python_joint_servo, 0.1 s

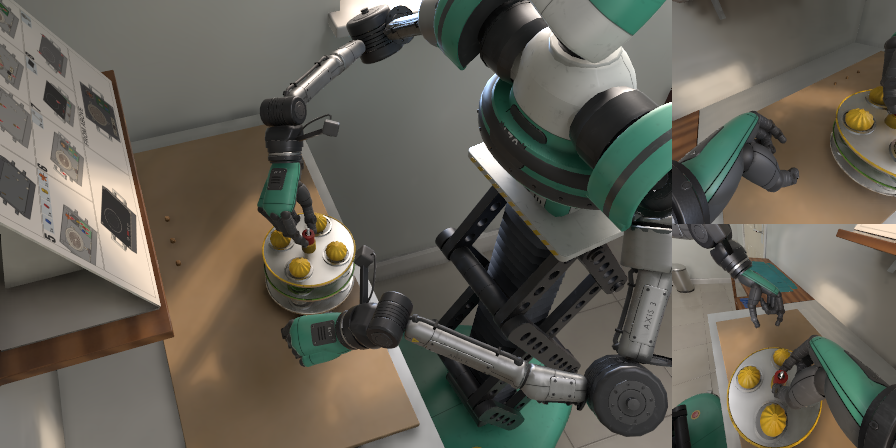R joints 18 54 -26 116 79 -62 4, 398 -136 153, -25 34 -91, 80 60 0, 7, tips 15 30 124, 15 61 126, 7 45 63, -10 43 56, -22 42 51. L joints 34 38 -50 105 48 -54 39, 470 29 112, -13 -40 -91, -95 31 0, 28, tips 15 -17 124, 15 -76 125, 6 -44 74, -10 -40 66, -21 -39 59. Torso joints 377. Base. Camera 718 609 1152, -29 -57 -77, -89 45 0
right.servo_j([0.312, 0.937, -0.455, 2.018, 1.385, -1.083, 0.069])
right.gripper.move(0.007)
right.move_thumb(0.015, 0.030, 0.124)
right.move_index(0.015, 0.061, 0.126)
right.move_middle(0.007, 0.045, 0.063)
right.move_ring(-0.010, 0.043, 0.056)
right.move_little(-0.022, 0.042, 0.051)
left.servo_j([0.596, 0.661, -0.865, 1.838, 0.834, -0.947, 0.688])
left.gripper.move(0.028)
left.move_thumb(0.015, -0.017, 0.124)
left.move_index(0.015, -0.076, 0.125)
left.move_middle(0.006, -0.044, 0.074)
left.move_ring(-0.010, -0.040, 0.066)
left.move_little(-0.021, -0.039, 0.059)
torso.move(0.377)
base.move(0.000, 0.000, 0.000)

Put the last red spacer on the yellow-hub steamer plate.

right.servo_j([0.312, 0.937, -0.455, 2.018, 1.384, -1.084, 0.070])
right.gripper.move(0.008)
right.move_thumb(0.015, 0.029, 0.124)
right.move_index(0.015, 0.062, 0.126)
right.move_middle(0.006, 0.045, 0.063)
right.move_little(-0.022, 0.042, 0.052)
left.gripper.move(0.027)
